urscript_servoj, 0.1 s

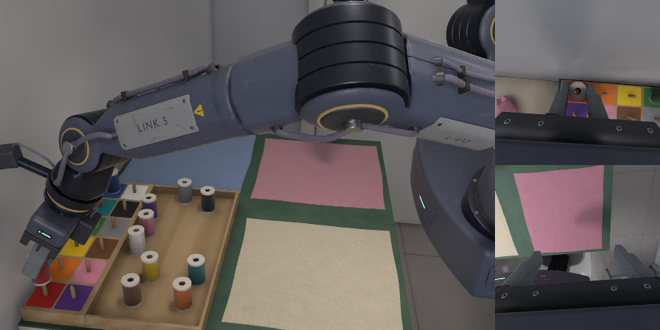R joints -18 2 -7 126 -23 58 25, 315 -202 221, 0 0 -100, 0 -100 0, 110. L joints 22 61 27 64 -63 37 25, 721 281 85, 50 1 -86, 0 -100 -1, 25. Torso joints 541. Base. Camera 365 810 570, 11 -86 -50, -99 -13 1
servoj([-0.3170, 0.0423, -0.1195, 2.2010, -0.4036, 1.0087, 0.4335]) # right
rq_move(0) # right
servoj([0.3767, 1.0618, 0.4763, 1.1118, -1.1050, 0.6457, 0.4448]) # left
rq_move(196) # left
set_torso([0.541])
set_base([0.000, 0.000, 0.0000])

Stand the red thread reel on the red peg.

servoj([0.3769, 1.0803, 0.4617, 1.1101, -1.1140, 0.6239, 0.4546]) # left
rq_move(202) # left
set_base([0.000, 0.000, 0.0002])
